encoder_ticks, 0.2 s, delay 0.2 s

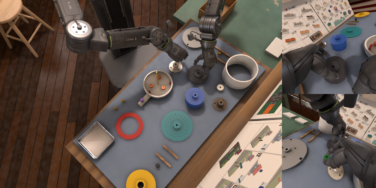R joints 93 11 -112 95 54 -38 92, 502 133 914, -15 35 -93, 92 38 0, 6, tips 13 25 104, 14 50 105, 5 37 56, -8 34 51, -18 33 46. L joints 92 47 -112 93 68 -31 66, 606 157 911, -2 -38 -93, -100 5 0, 42, tips 13 -2 105, 13 -77 105, 5 -37 62, -8 -34 55, -18 -33 50. Torso joints 713. Base. Camera 983 -206 1904, -37 8 -92, 45 89 -11
3109,2176,776,3129,2658,1617,3095,6,13,25,104,14,50,105,5,37,56,-8,34,51,-18,33,46,3098,2581,778,3111,2823,1696,2801,42,13,-2,105,13,-77,105,5,-37,62,-8,-34,55,-18,-33,50,713,0,0,2048

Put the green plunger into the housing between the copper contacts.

3204,2305,814,3250,2680,1460,3236,0,14,36,101,15,39,102,5,37,54,-8,34,49,-17,33,44,3096,2581,778,3110,2821,1697,2802,42,13,-2,105,13,-76,105,5,-37,62,-8,-34,55,-17,-33,50,715,0,0,2048
